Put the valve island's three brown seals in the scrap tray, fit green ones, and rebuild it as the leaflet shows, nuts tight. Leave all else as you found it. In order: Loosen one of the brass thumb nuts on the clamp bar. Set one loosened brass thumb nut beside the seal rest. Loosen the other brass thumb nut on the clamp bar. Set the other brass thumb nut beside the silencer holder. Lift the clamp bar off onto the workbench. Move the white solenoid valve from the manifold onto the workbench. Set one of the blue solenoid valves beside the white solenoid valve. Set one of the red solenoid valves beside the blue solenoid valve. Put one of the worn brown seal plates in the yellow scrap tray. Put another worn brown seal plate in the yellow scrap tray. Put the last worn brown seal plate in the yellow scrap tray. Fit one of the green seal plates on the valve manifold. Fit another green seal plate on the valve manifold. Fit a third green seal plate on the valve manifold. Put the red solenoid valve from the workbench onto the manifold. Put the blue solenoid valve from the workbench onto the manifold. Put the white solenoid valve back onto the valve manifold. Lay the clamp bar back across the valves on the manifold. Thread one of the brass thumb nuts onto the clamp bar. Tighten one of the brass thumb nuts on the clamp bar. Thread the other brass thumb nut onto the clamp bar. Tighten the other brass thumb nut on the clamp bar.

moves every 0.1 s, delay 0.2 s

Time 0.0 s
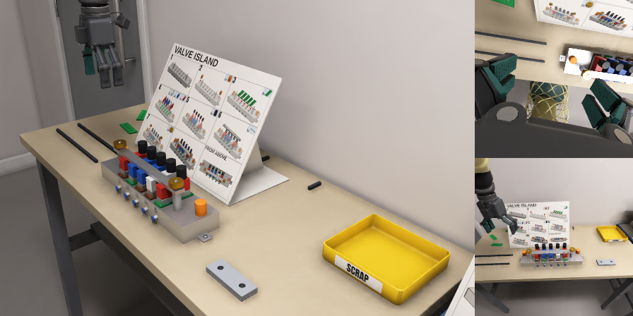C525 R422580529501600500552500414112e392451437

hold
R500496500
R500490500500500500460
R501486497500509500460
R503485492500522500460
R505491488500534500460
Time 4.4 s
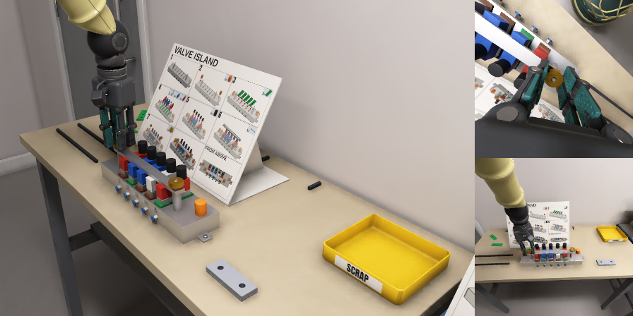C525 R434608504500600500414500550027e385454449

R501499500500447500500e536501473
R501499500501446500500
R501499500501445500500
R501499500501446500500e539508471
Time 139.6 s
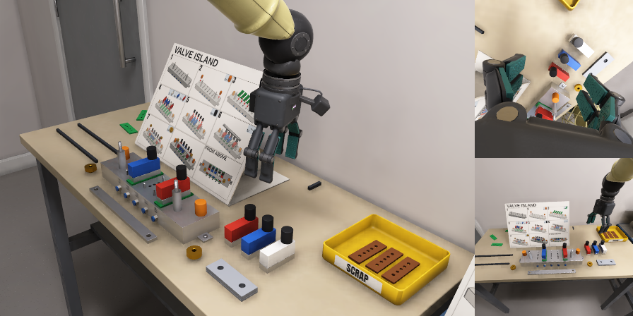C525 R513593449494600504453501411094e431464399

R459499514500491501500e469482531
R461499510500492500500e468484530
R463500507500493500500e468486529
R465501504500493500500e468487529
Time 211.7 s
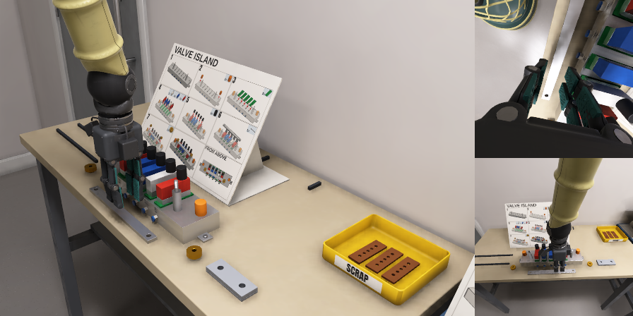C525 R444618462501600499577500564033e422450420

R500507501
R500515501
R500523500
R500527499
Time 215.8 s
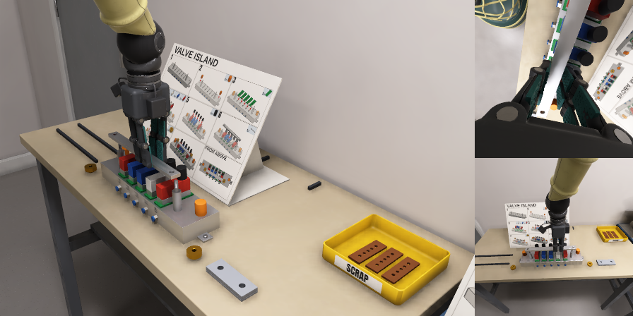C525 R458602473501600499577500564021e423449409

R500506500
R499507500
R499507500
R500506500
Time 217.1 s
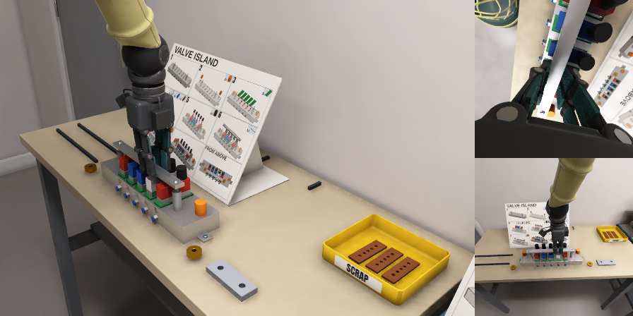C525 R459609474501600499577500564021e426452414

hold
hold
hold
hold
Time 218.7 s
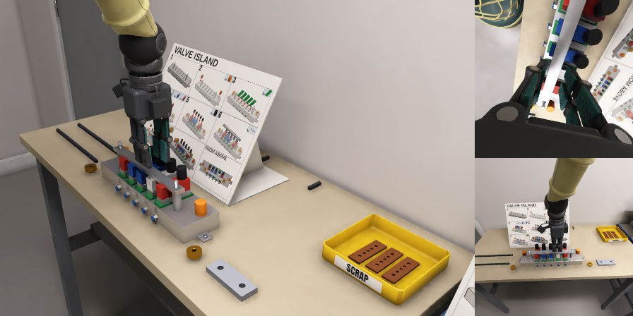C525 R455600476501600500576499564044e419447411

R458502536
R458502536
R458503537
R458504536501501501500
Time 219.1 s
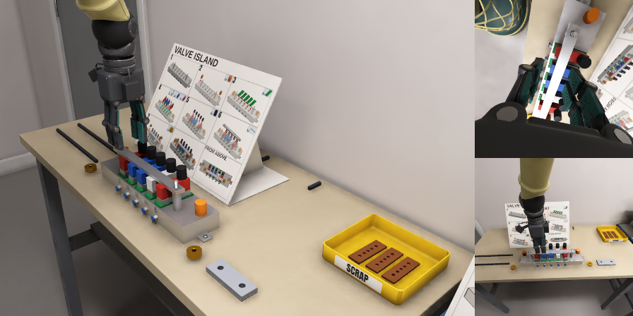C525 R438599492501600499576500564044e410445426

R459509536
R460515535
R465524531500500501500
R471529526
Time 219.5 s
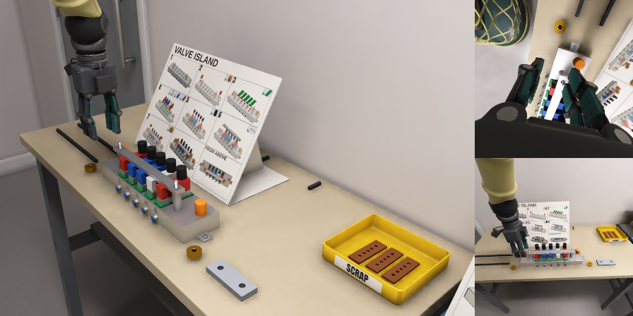C525 R420602508501600499577499564044e402446443

R481529516
R491526508
R497518503
R499509501
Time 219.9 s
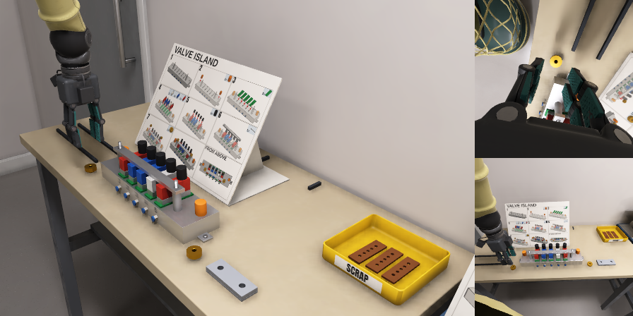C525 R410613518501600499577500564044e400453459

R499503500
hold
hold
R501500500
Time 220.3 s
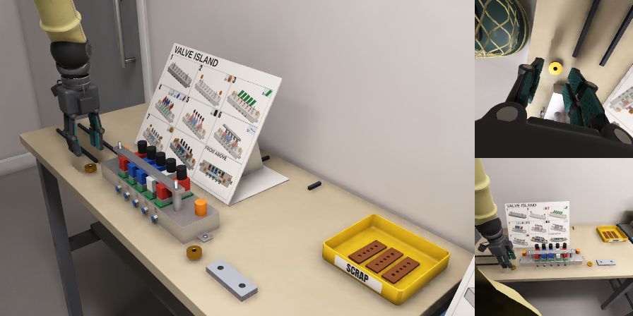C525 R409617518501600499577500564044e400454461

hold
hold
R501507500
R502516501
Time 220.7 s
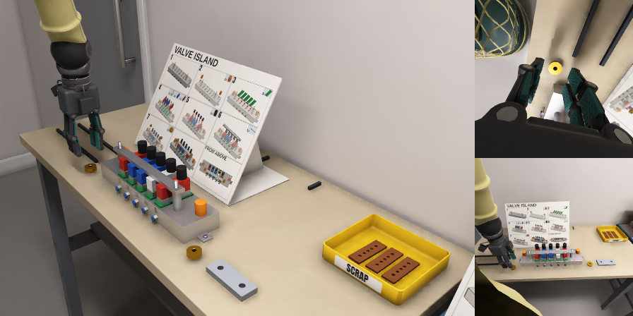C525 R409617518500600499577500564044e400454461

R502524502
R501527501
R500523500
R499516499
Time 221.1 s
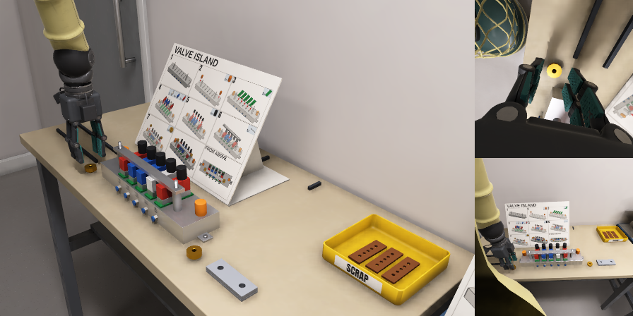C525 R410625519500600499577500564044e402459469

R499508499
hold
hold
hold
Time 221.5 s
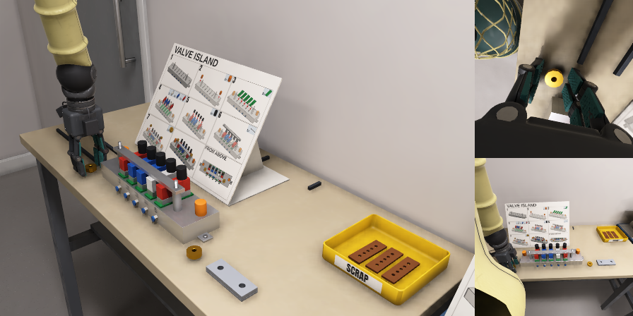C525 R410631518500600499577500564044e402462473

R500500501500500500460
R500500501500500500460
R500499500500500500460
R500499499500500500474
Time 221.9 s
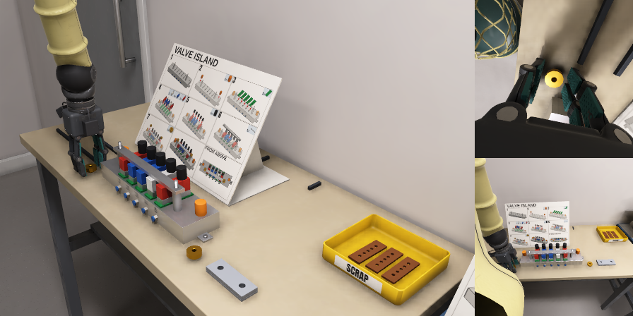C525 R410631519500600499577500564026e402462473

hold
R500500500
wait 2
R500492500
R500483500
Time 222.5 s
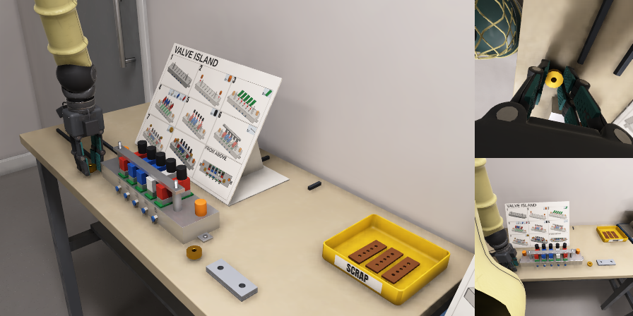C525 R410631518500600499577500564026e403462473

R499473500
R500466500500498500500
R505461497500487500500
R511459493500475500500
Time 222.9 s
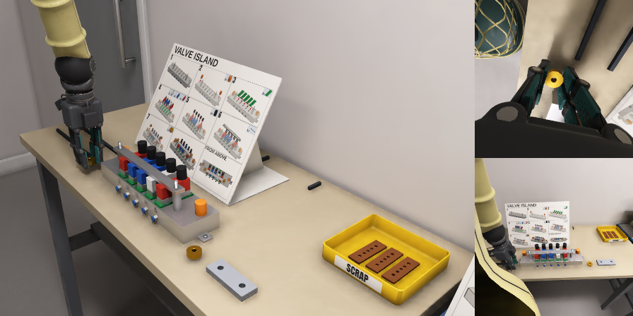C525 R410622518501600500577500564026e401456464

R518462490500462500500e534490446
R522468488500453500500e545499444
R524474487499449500500e551508444
R523480486499449500500e551515448
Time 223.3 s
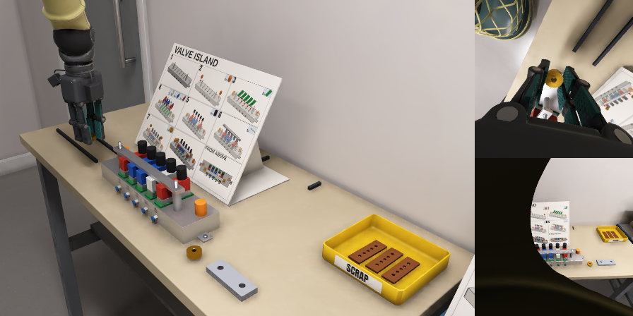C525 R416605515501600500541499591025e415451440

R522485487500449500500e550521452
R521488488500449500500e547525455
R521491488500448500500e544529458
R520495488500451500500e538529464
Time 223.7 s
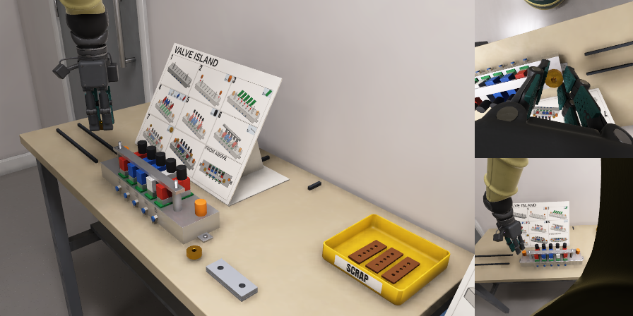C525 R426597509501600500466500594025e436460418

R515503491500465500500e528524478
R509511495499480500500
R504512498499491499500
R500508499
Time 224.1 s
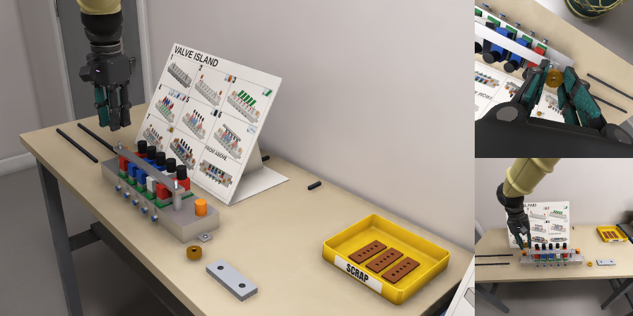C525 R433597504500600500418500557025e449470407

hold
R499500500
hold
hold
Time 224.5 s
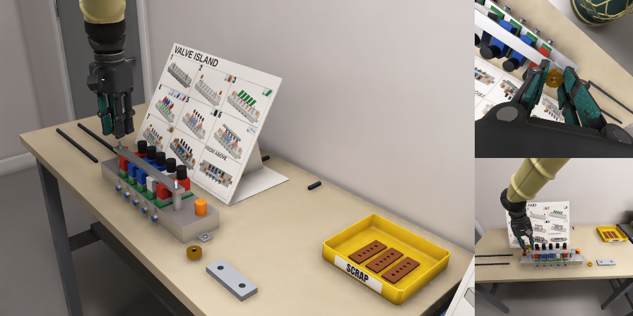C525 R434600504501600500415501553025e449470408

R499503502
R499508502
R499510502
R499509501500498500500
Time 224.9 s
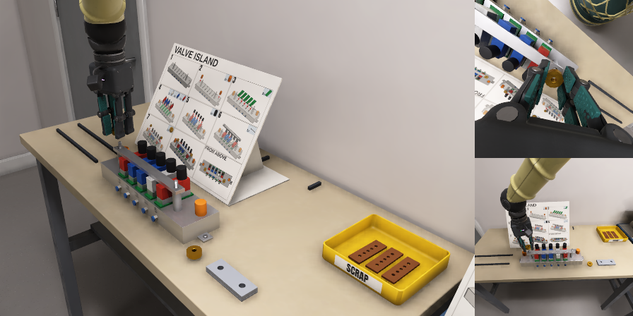C525 R434601504501600499415501553025e450471410

R500507499500491500500
R500506499501481500500
R500505500501469500500
R500505500500462500500
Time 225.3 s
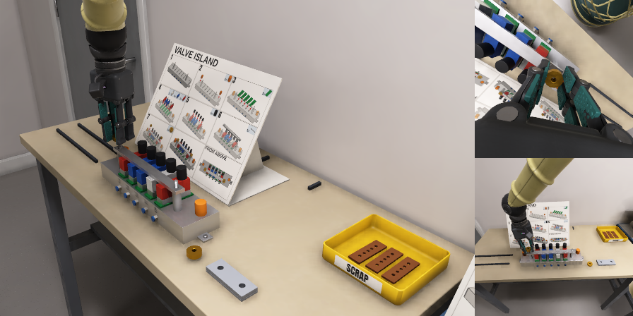C525 R434605504501600500411501545025e452474411

R500505501500469500500
R500505501500481500500
R500503500500491500500e506508499
hold
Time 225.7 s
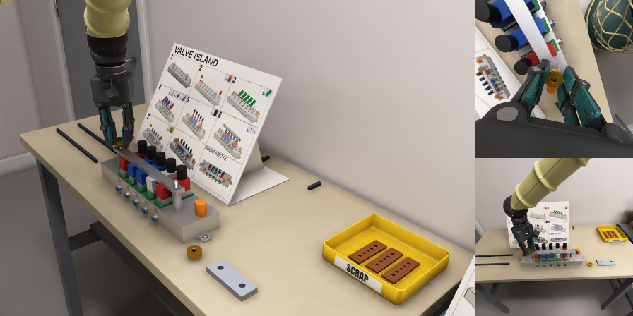C525 R434607504501600500400501500026e458480409

hold
R500502500500523500500
R500503500500546500500
R500503500500555500500
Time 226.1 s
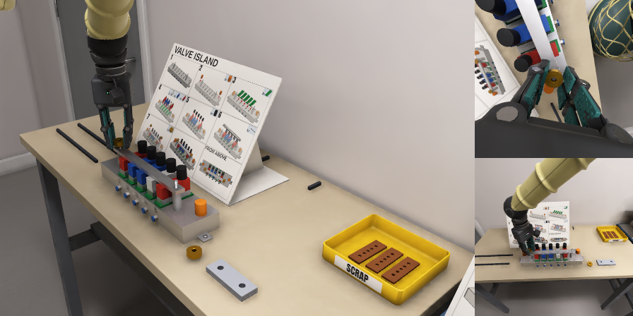C525 R434607504501600500400501499026e457479409

R500503500499557500500e475475518
R500503500499556500500
R500503500500556500500
R499503500500556500500
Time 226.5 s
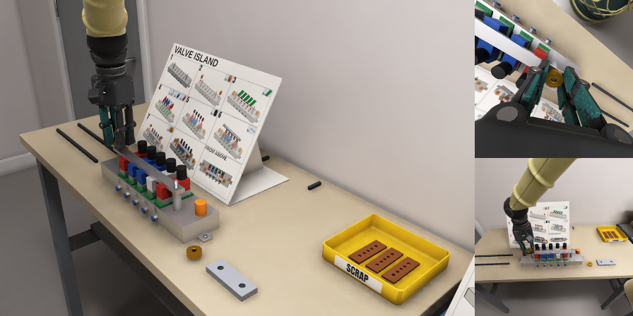C525 R434607504501600500430500572026e446468416

R499503500499557500500
R499503501499557500500
R499503501499557500500
R499503501499557500500
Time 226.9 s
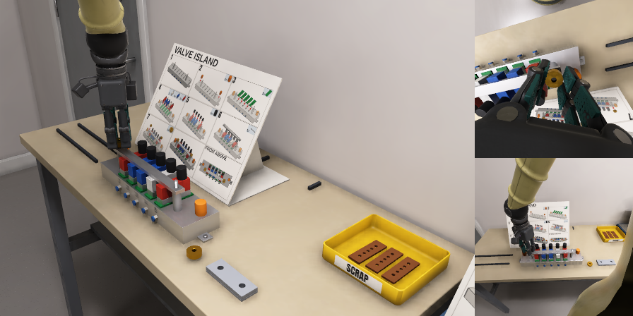C525 R434607504500600500506500600026e431458426

R499503501499557500500
R499503501499557499500
R499503501499557499500
R499503501499557500500
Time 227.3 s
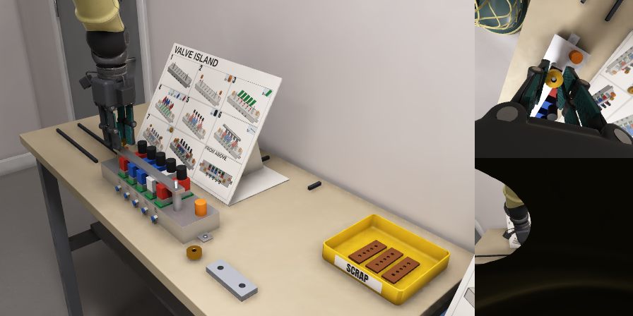C525 R434607504500600500578500563026e415451438

R499503501499556500500
R499504501499557500500
R499504501499557500500
R499504501499557500500
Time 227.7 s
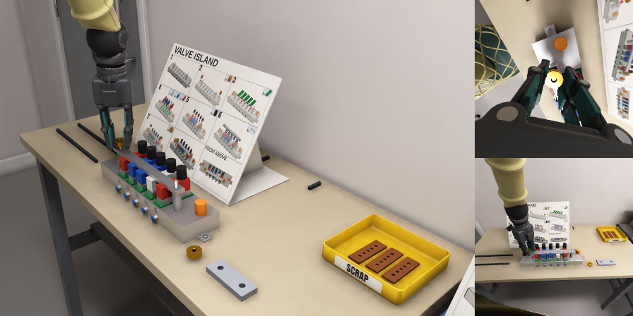C525 R434607504500600500599500485026e399448450

R499504500499557500500
R499504500499557500500
R499504500499556500500
R499504500499553500500
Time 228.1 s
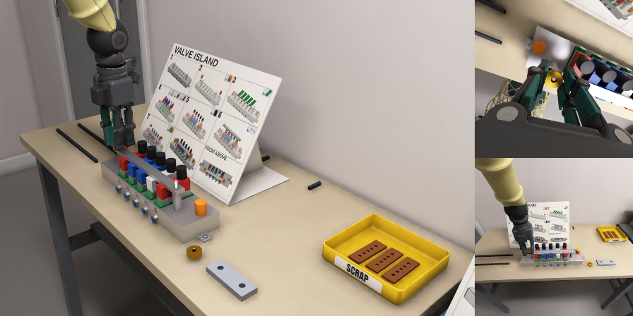C525 R434607504500600500555500416026e385448461

R499504500499551500500e476508522
R499504500499550500500e489505512
R499504500499550500500e499502504
R499504500499549500500e500502503
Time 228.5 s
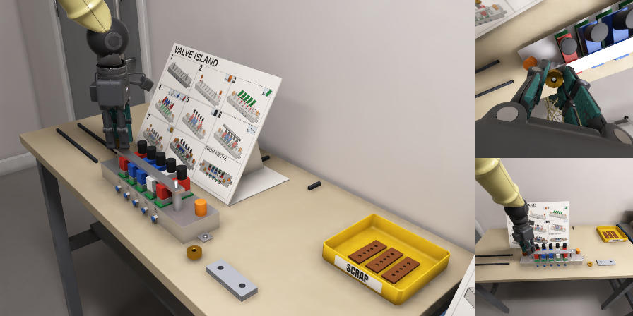C525 R434607504500600500481500402026e375451469

R499503500500549500500e500502503
R499503500500549500500e503501501
R499503500499550500500e501502503
R499503500500550500500e502502502
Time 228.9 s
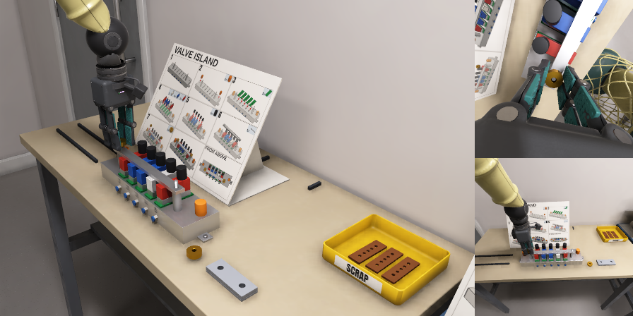C525 R434607504501600500421501439026e374451469

R499503500500550500500e502502502
R500503500500549500500e501502502
R500503500500549500500e503501500
R500503500500549500500e504501501
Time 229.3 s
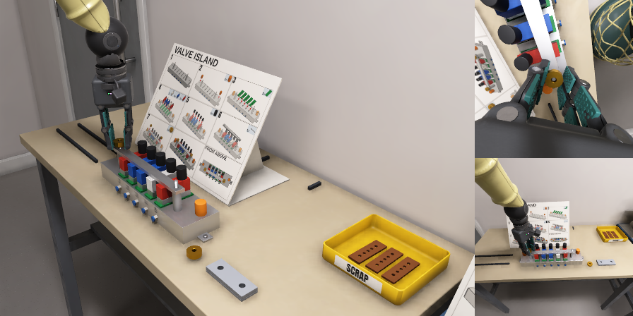C525 R434607504501600500400501507026e374451469

R500503500500544500514e501502503
R500503500499525500509
R500503500499509500500
hold
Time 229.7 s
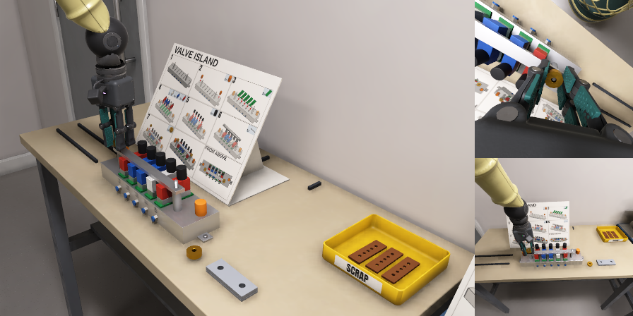C525 R434607504501600500424501566031e374451470

hold
hold
hold
R499500501501477500500e520494484
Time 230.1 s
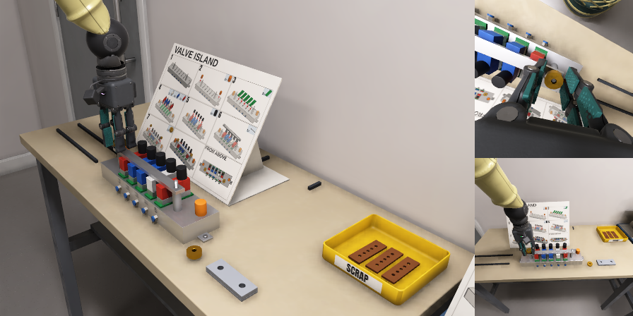C525 R434608504501600499427501568035e373452470

R499500500501454500500
R501500499500446501500
R500499500500444500500e536495473
R499499501500445500500
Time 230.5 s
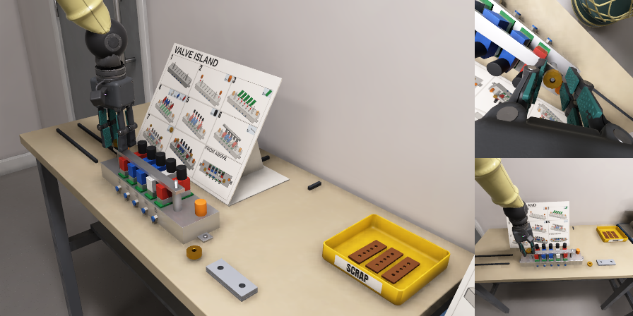C525 R434608504501600500405501530035e384449462

R499499500500446500500e536499473
R500500500500445500500
R500500500500445500500
R500500501500445501500
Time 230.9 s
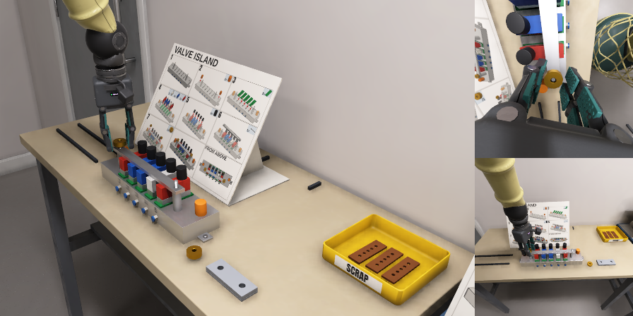C525 R434608504501600500414501450035e399448450

R499499501500446501500e539507472
R500500499500446500500
R500500499500445500500e539512472
R499499501500445500500
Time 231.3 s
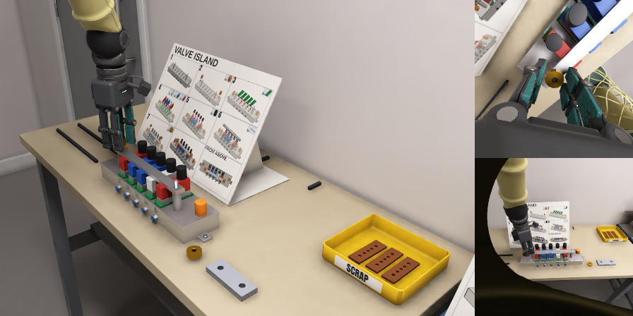C525 R434608505500600500479500402035e415451439

R500499501500446500500
R500500500500446500500e541521472
R500500500500445500500
R500500500500445501500
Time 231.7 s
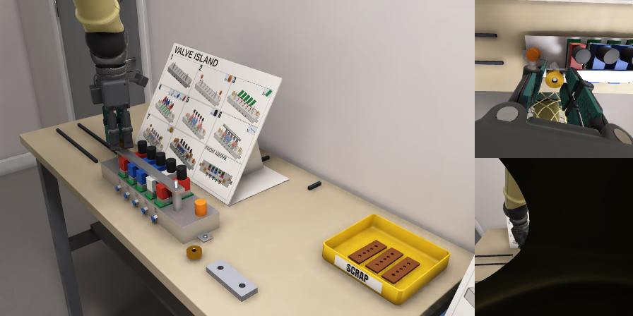C525 R434607505501600499559499419035e432458427

R500500500500445501500e537526476
R500500500500445500500e534527478
R499500500500445500500
R499500500500445500500e527527482
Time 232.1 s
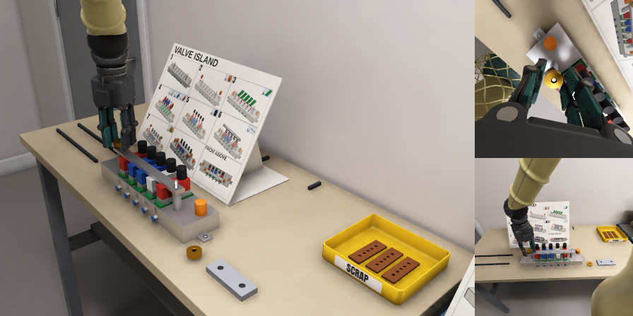C525 R434607505500600499599500489035e447469416

R500499501500446500500
R500500500500446500500e523526486
R500500500500445500500
R500500500500446500500e519523488
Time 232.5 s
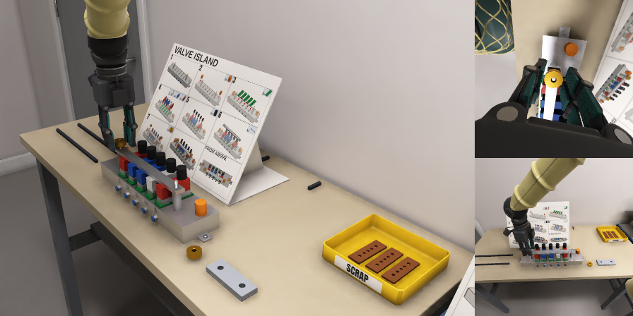C525 R434607505501600499575500566035e458481409

R499500500500447500500
R499500500500447500500e514521491
R500499501500447500500
R500500500500448500500e512519493
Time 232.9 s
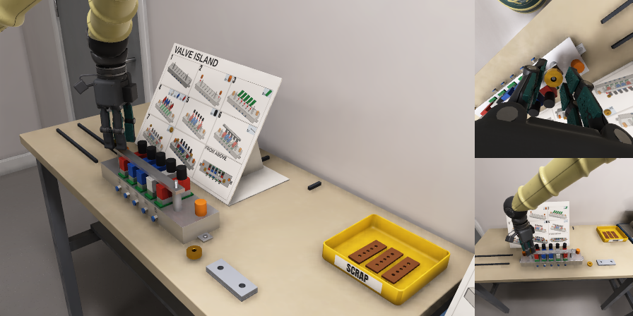C525 R434608504501600499503501600035e465490405

R500500500500448500500
R499500500500448500500e510518494
R500499500500447500500
R500500500500447500500e509517495
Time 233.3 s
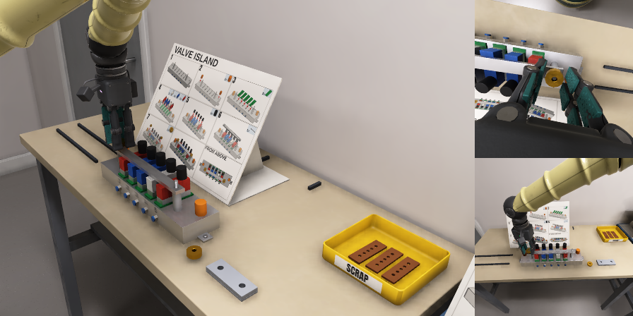C525 R434607504501600500432501573035e470498402

R500500501500448500500
R499501500500460500500
R499500500500481500500
hold
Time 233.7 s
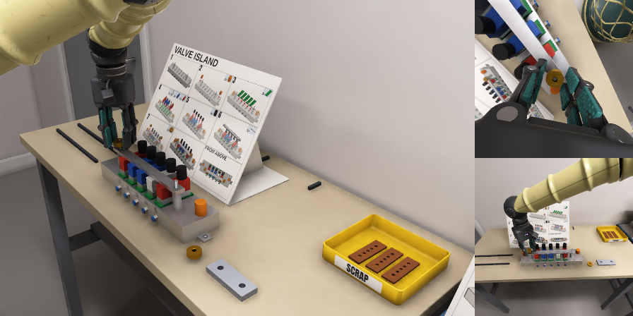C525 R434607505501600500400501504035e473503400

hold
R500500500500500500465
hold
hold
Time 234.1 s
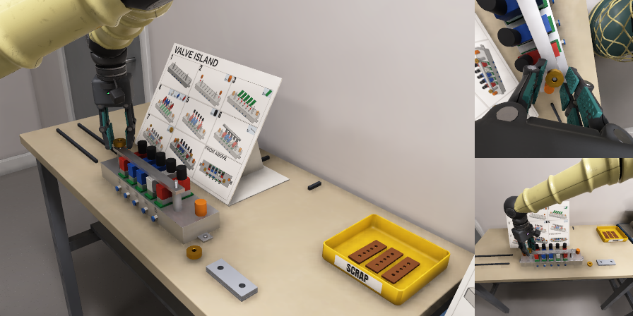C525 R434607504501600500400501495035e473504400

hold
hold
hold
R501500501500522500500e498497502
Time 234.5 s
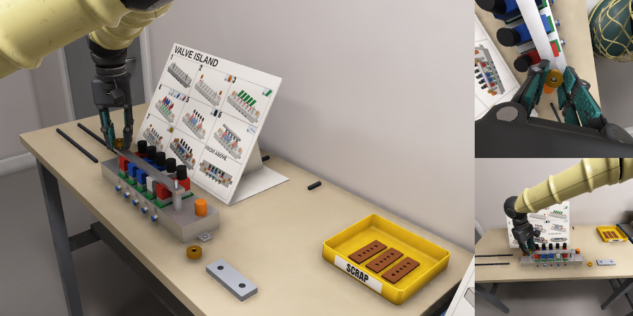C525 R433607504500600500400500494026e473504400

R501500501500544500500
R501500501500553500500e493486505
R501500501500553500500
R501500501500553500500e492485505
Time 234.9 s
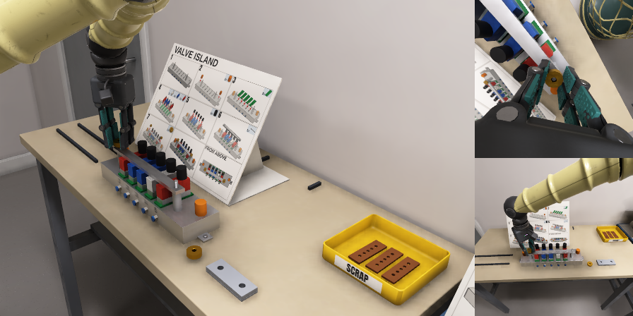C525 R434607504501600500411501545026e471500401

R501500501500554500500
R501500501500554500500e489483506
R500500501500553500500
R500500501500553500500e488482507
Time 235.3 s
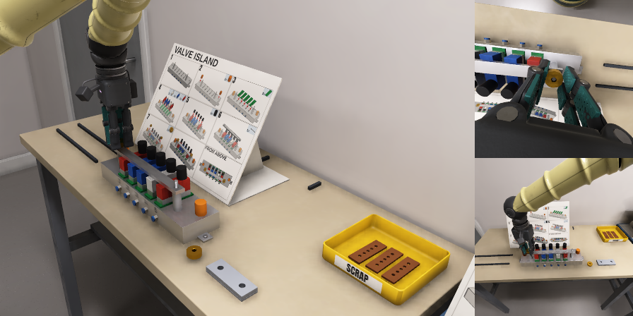C525 R434607504501600500469500595026e467493404

R500500501500553500500
R500500501500553500500e485479510
R500500501500555500500
R500500501500556500500e480476513
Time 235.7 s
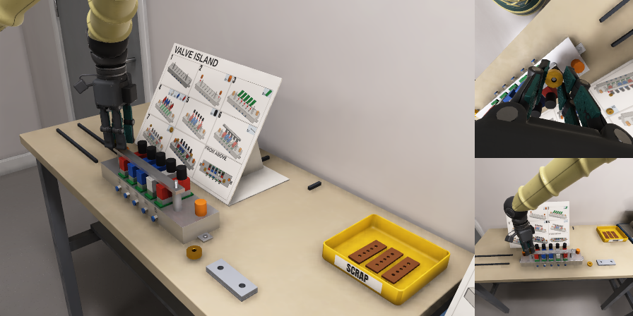C525 R434607504500600500546500589026e461485407

R500500501499556500500e479476514
R500501501499555500500e477475516
R499501501500556500500e473474518
R500501501499555500500
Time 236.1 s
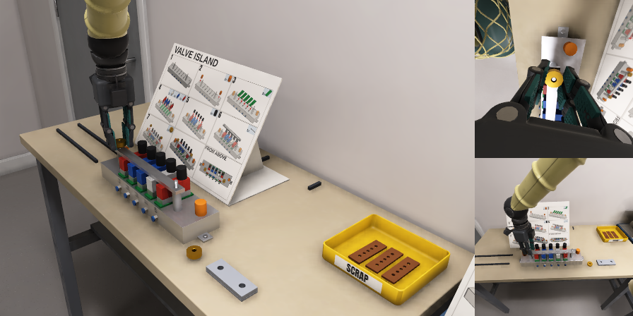C525 R434607504500600500597500525026e452474413

R499501501499556500500e468473522
R499501501499555499500
R499501501500555500500e463475525
R499501501500555500500e463478526
